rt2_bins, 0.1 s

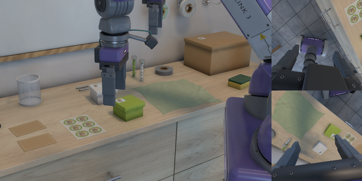R 393 -419 293, 0 0 -100, 0 100 0, 94. L 429 -12 217, 0 0 -100, 0 -100 0, 94. Camera 209 827 581, 18 -91 -38, -98 -20 1

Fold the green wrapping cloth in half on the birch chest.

0 128 128 128 128 128 128 0 128 128 128 128 128 128 0
